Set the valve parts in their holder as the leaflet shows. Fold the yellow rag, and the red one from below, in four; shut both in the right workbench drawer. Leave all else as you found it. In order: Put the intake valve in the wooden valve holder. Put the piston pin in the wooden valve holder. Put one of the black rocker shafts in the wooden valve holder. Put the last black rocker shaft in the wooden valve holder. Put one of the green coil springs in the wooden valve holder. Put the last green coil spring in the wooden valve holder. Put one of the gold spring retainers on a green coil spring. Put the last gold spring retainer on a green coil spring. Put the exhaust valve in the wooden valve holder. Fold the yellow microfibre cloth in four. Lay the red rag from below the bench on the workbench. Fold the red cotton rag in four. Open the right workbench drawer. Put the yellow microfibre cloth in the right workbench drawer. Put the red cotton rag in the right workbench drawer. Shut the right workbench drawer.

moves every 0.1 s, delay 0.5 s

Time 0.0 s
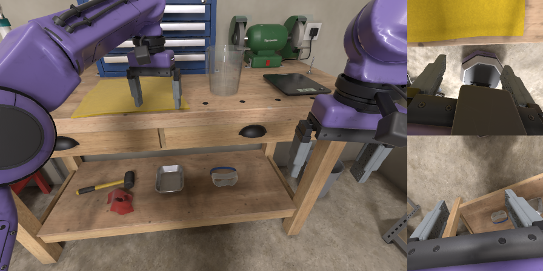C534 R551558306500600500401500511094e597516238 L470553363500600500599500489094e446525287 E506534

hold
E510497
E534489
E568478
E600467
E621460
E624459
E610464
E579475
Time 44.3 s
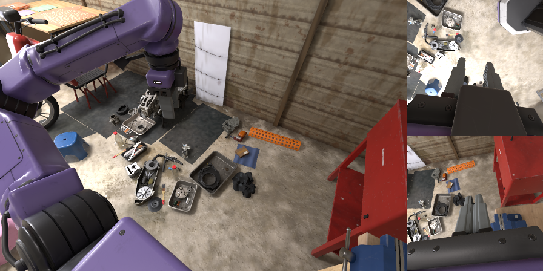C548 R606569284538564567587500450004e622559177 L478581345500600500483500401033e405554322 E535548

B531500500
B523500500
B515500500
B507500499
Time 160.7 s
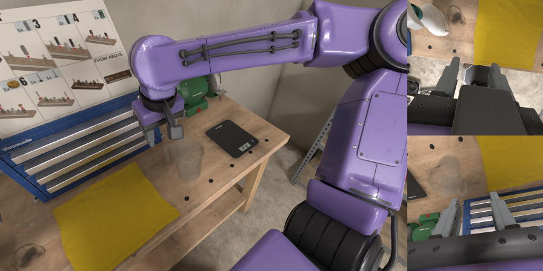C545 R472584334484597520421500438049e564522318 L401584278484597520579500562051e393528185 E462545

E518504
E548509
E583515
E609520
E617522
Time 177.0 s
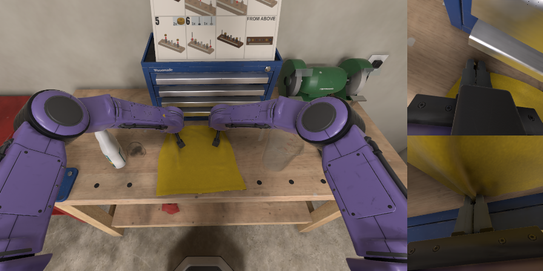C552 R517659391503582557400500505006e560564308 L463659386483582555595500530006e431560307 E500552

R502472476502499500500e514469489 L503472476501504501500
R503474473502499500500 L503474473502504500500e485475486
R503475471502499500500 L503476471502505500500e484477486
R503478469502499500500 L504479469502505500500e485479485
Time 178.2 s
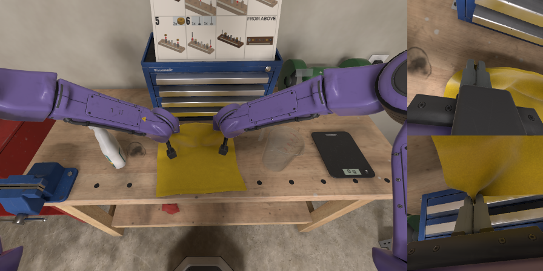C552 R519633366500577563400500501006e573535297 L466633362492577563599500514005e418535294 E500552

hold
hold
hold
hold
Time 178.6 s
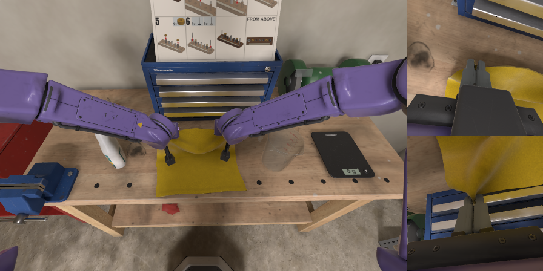C552 R520632363500577564400500501006e573533296 L466632359493577564599500512005e417533293 E500552

hold
hold
hold
hold
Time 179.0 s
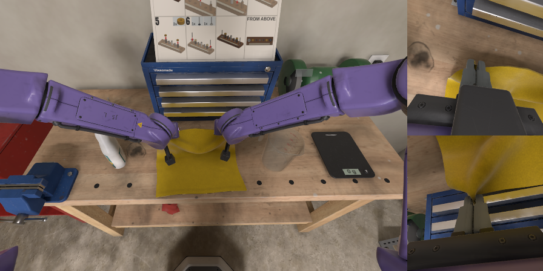C552 R520632363500577564400500501006e573533296 L466632359492577563599500512005e417533293 E500552

hold
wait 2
R502497488501499500500 L501497487501501500500
R504494475502499499500 L501494473501503501500
R505493465503498499500 L502494463502504501500
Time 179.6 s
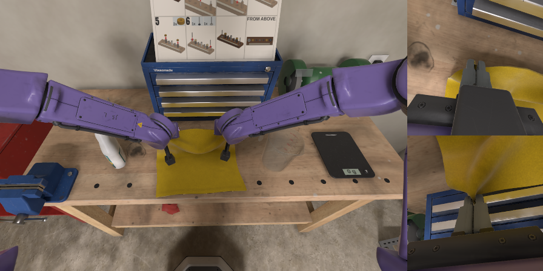C552 R520632363500577563400500501006e573533296 L466632359492577563599500512005e417533293 E500552

R505496462503499500500 L503496461502504501500
R504501463503499500500 L504501462502505500500
R504506465502499500500 L504505465502505500500
R504510466502499500500 L504509466502505500500
R504512467502499500500 L503512466502504500500
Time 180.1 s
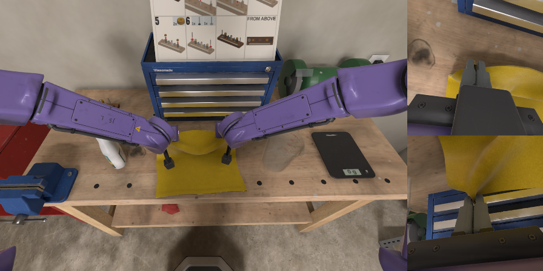C552 R521631356500576565400500500006e575530293 L467631352494576564600500510005e415531291 E500552

R504514467502499500500 L503514466502504500500
R503517468502499500500 L503517467502505500500
R503520470502499500500 L504520470502505500500
R503523472502499500500 L503523472502505500500
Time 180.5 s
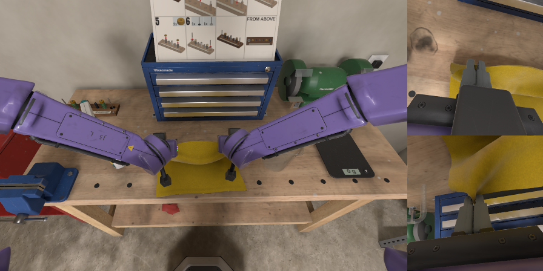C552 R522632345499574567400500498006e577528292 L468632340497575567600500504005e414529289 E500552

R503525474e495522515 L503525475502505500500e506524517
R502527476502498500500e500530517 L503526476502505500500e500532518
R502528478e506538519 L503528478502505500500e494541518
R502530481502498500500e509545518 L503529480502505500500e489547517
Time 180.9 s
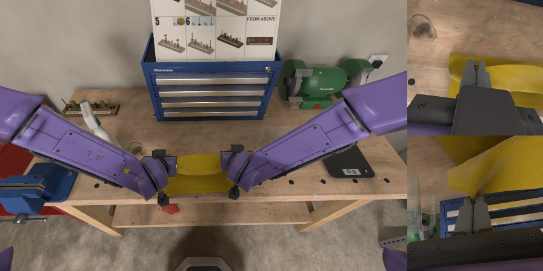C552 R523637334498572569400500497006e576531294 L469637330501573568600500499005e415532292 E500552

R502531484502499500500e511548517 L502531483502505500500e487550514
R502531487502499500500e511548514 L501530486502504499500e487549510
R502522491e508535509 L501522491501503499500e490534505
Re505520504 Le494520501
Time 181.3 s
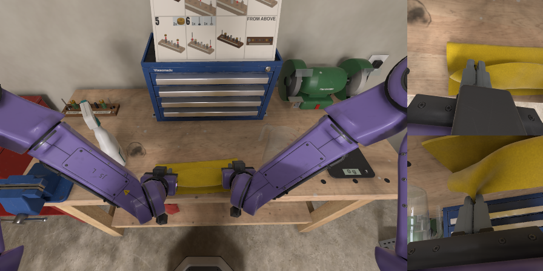C552 R524645326497571570400500495006e575539299 L470645321504571570600500494005e416541298 E500552

hold
hold
L500500499
hold
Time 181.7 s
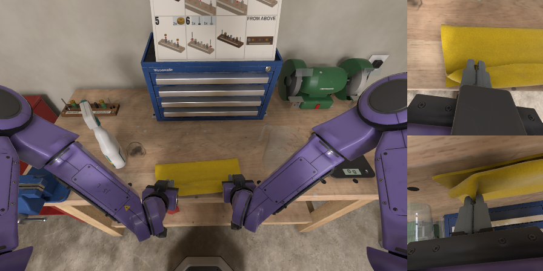C552 R525655321496570572400500494006e578554304 L471655316508570571599500489005e412557302 E500552

R499497502e504501499 L499497502501500500500e496500498
R499491505501500500500e513503497 L499491505e487502494
R498482510503500500500e523505494 L499482510503500500500e481496492
R498473515504500501500e529503491 L498474515504500500500e481488488
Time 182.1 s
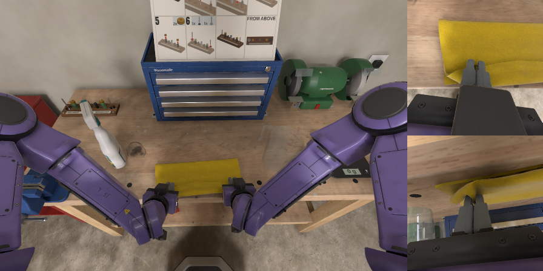C552 R525656321496569572400500494006e579556304 L471656316509570571599500488005e412559302 E500552

R498468521505501501500e524495490 L497468520506500500500
R498465524506501501500e517487490 L497466523506500500500
R497466527506501500500e509483492 L497466526507500500500
R496468529507501500500 L496468528507499499500
R496470532507501500500 L496470531508498499500
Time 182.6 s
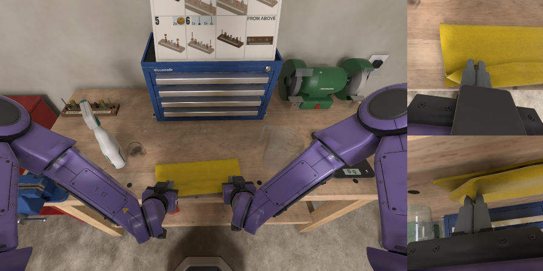C552 R525654322496569573400500494006e582557303 L470653317509569572599500488005e408559300 E500552

R496472534508501500500 L496472533508498499500
R497475536508501501500 L496475535508498499500
R497479537508501501500 L496479536507498499500
R497483537507501500500 L496483535507498499500
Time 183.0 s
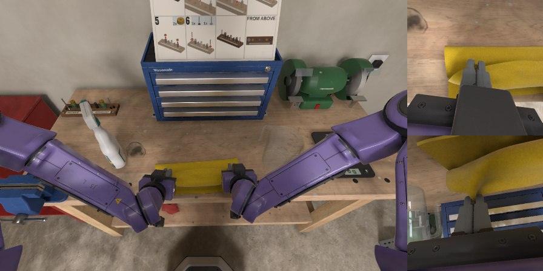C552 R524642331496564577400500495006e589552300 L469642326509563577599501488005e403550295 E500552

R496487534506501500500 L496487533506498500500
R497491529505501500500 L497491528505498500500
R498494522504501500500 L498494522
R499496514 L499496514502500500500
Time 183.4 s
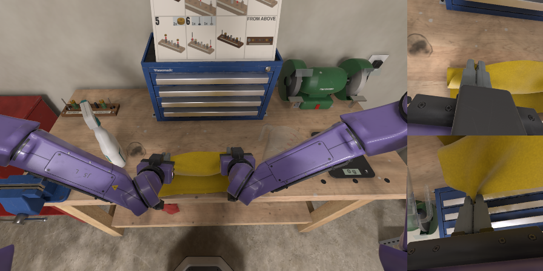C552 R522633342497557582400500496006e590549299 L468633336508556582600500491005e401546292 E500552

hold
L500499502501500500500
hold
L500500500
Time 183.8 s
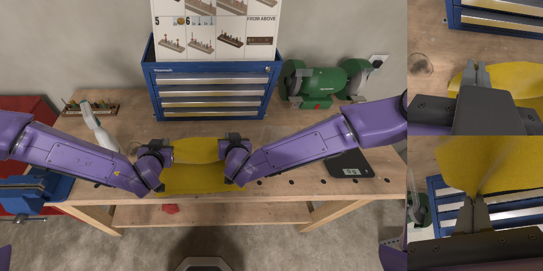C552 R521629352498552586400500497006e588548299 L467629346506551586600500493005e401545292 E500552

hold
hold
hold
hold
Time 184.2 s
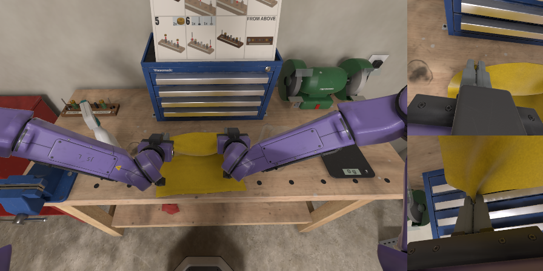C552 R521628355498550587400500498006e587548299 L467628350506550586600500493005e401545292 E500552

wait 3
R501502496 L500502496
R501506492499500500500 L501506491499500500500
R502511485498499500500 L502511484498501500500
R503514481 L502514480498501500500
R504517478498499501500 L503517477497501500500
R504520478497499500500 L503519478497501499500
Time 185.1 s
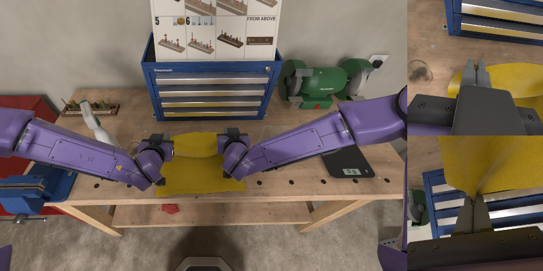C552 R521628355498550587400500498006e587548299 L467628350506550587600500493005e401545292 E500552

R504522479497499500500 L503521479497502500500
R503523481496499500500 L502523481497502500500
R502525483496499500500 L502525483496502500500
R502525485496499500500 L502525484496502500500
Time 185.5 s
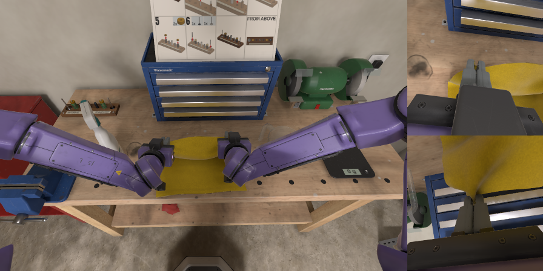C552 R522631352498551586400500497006e588549299 L467631346506551586600500493005e401547293 E500552

R502524487496499500500 L501524486496502500500
R502521489497499500500 L501522488497502501500
R502517492497499500500 L501517491497501500500
R501512494 L501512493498501500500
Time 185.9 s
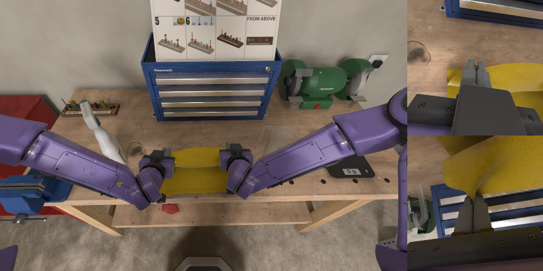C552 R523639344496554584400500496006e588554301 L468638338508554584600500491005e402552296 E500552

R501507496
L500503498
hold
R500500500
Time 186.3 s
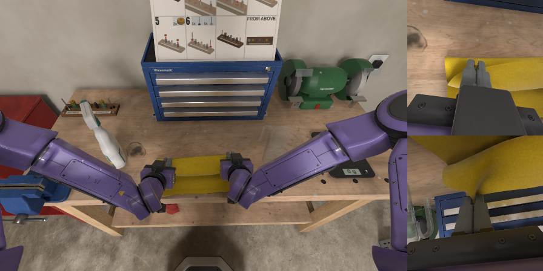C552 R523646340496558582400500495006e587558302 L469646333509558581599500489005e404557298 E500552

hold
hold
R500500499501500500500 L500500499501500500500
R500501497503501500500 L500501497503500500500
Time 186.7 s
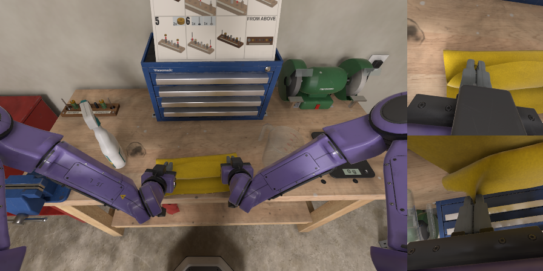C552 R524649339495559581400500494006e587559302 L469648332510559580599499488005e404558298 E500552

R501502494506501500500 L500502494506499500500
R501503492508501500500 L501503492508499500500
R501503491510501500500e499526503 L501504491509499499500
R501503491510502500500e502530502 L501504491510499499500
R501503491510502500500e504534501 L501504491510499499500
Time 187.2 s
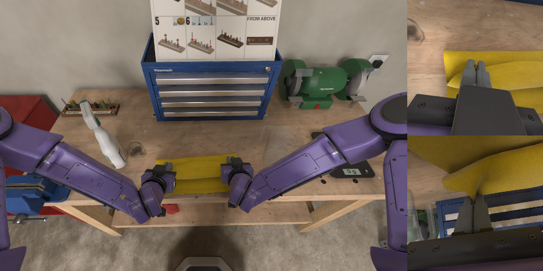C552 R524649338495558581400500495006e587559302 L469649332510558581599499488005e404558298 E500552

R501503491510502500500e504533499 L501503491511499499500
R501504490511502500500e505536497 L501503491510499499500e504528503
R501503490510502500500e505536496 L501503490510499499500e505526501
R501503491510501500500e506533494 L501502491509499499500e503525500
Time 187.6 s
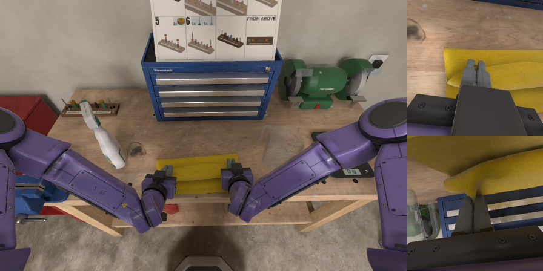C552 R524650336496550587400500496006e587566304 L469650329509550586599500489005e405565300 E500552

R501503492508501500500e506529494 L500503492508499499500e501525497
R501502494507501500500 L500502494507499500500e497521497
R500501495 Le497516496
L500501497503500500500
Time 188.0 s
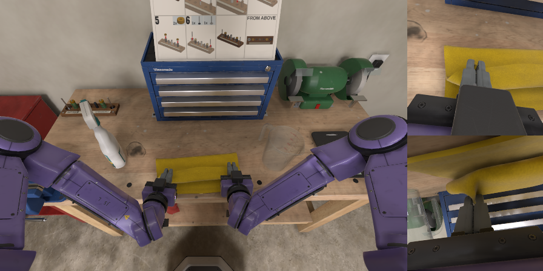C552 R524651333499540592400500498006e588577303 L469651326509540591600500490005e406574300 E500552

R500501498501500500500 L500500499
L500500499
hold
hold
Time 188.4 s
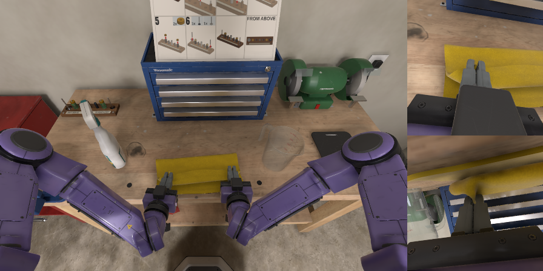C552 R524651330500532595400500500006e589585301 L469651324508532594600501492005e405581300 E500552

R500499500500500500534 L500500500500500500535
hold
hold
R500500500
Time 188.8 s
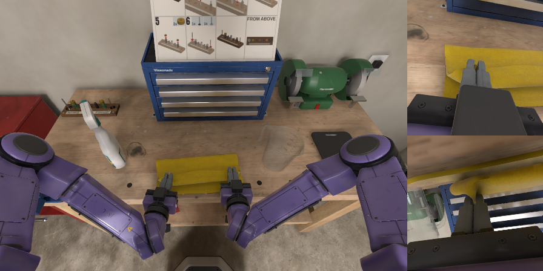C552 R525652330500531595400500500006e589586301 L469652324508531595600500491005e405583299 E500552

L500500499
R500500495498500500500 L500499495498500500500
R500499490496500500500 L500498490495500500500
R500497485492500500500 L501497485491500500500
R501494482489500500500 L501495482488499501500
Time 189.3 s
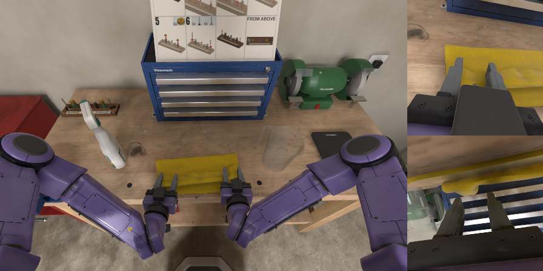C552 R525652330500531595400500500040e589586301 L469652324508531595600500491040e405583299 E500552

R501491481485500500500 L501491481485499501500
R501488482483500500500 L501489482484500501500
R500483485481500500500 L501490487487500501500
R500480488481500500500
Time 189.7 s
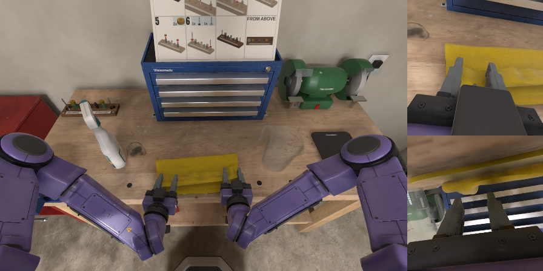C552 R525652328500534594400500500040e590586301 L469652322508534594600500491040e404582299 E500552

R500484492486500500500 L500497497
hold
R500497498
R500499499499500500500
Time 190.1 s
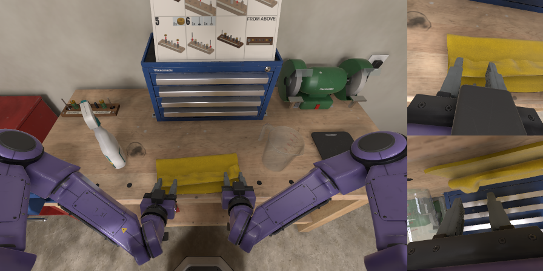C552 R525649323500546589400500500040e593582300 L469649317507547588600500492040e402578298 E500552

hold
hold
R498499505497499500508 L500499504496500500506
R496498511493498500524 L501498509492499501518
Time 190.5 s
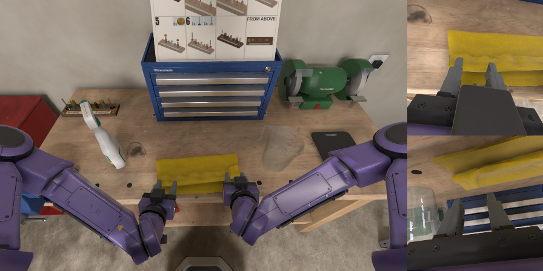C552 R525644320500561579400500499040e597573299 L470648315507553585600500492040e401575298 E500552

R493495519488497499500 L501496516486498501500
R490494524483496499515 L502495520482498501513
R489493527481495499500 L502494522479498501500
R488495528480494500500 L502493522478498501508
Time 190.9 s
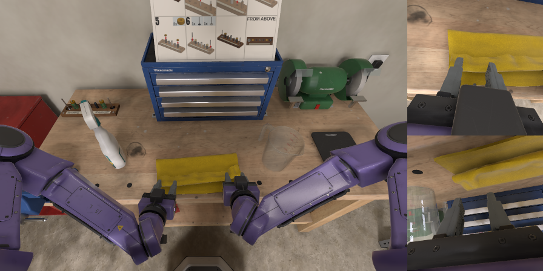C552 R525644319500562579400500499040e597573299 L470648315507553585600500492040e401575298 E500552

R489501527482493500500 L503496522478498501500
R491509526484492500500 L503499523479497501500
R492516525486491499500e496506503 L504506525480498500500
R493521525487490499500 L504513526481498500500
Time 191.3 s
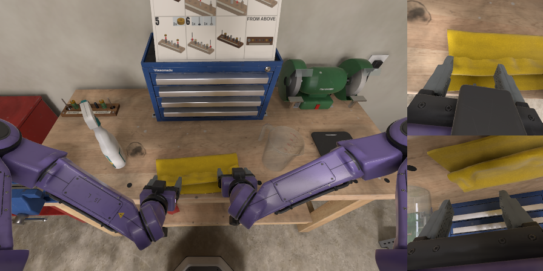C552 R523643324498570572400501497079e598567298 L470647319505563578600500494071e400567297 E500552

R495525521488491499500 L503520523483499500500
R497528516489493499500 L502524518486499500500
R498528510492495499500 L501525511490499500500
R499527504495497499500 L500525504494500500500
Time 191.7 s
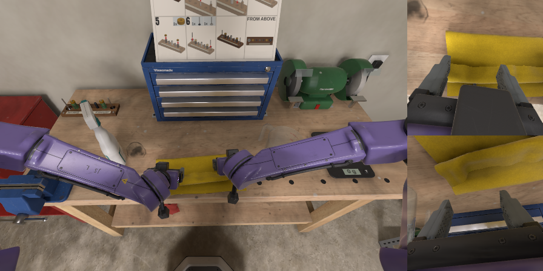C552 R519644335494584553401501488079e599563298 L471646327501582558600501497079e399556295 E500552

R500522500497499499500 L500521501496500500500
R500516499 L500516499
R500508499 L500509499
R500504500
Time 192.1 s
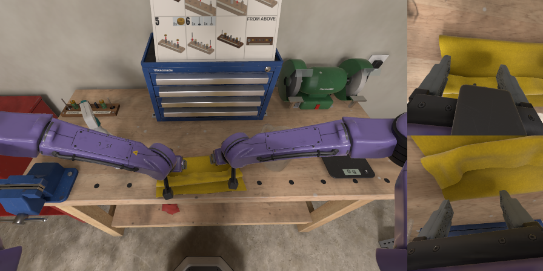C552 R518652341491591540402500479079e596567299 L472652335500591542600500498079e403557297 E500552

hold
hold
hold
R500500497e502503499 L500500498
